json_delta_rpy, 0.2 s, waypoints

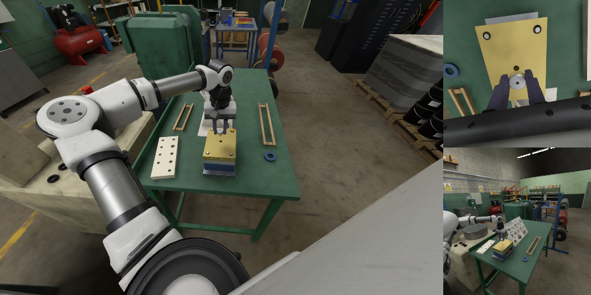R 679 -238 187, -1 1 -100, 41 91 1, 27. Base. Head -26 47. Camera 242 -35 604, 62 -30 -73, -43 -90 0

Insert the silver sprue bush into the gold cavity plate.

{"arm": {"position": {"x": 0.3, "y": -8.6, "z": -19.4}, "rotation": {"roll": -0.3, "pitch": -0.1, "yaw": -0.1}, "grip": 0.00}, "base": {"forward": 0.1, "left": 0.1, "turn_left": 0.0}}
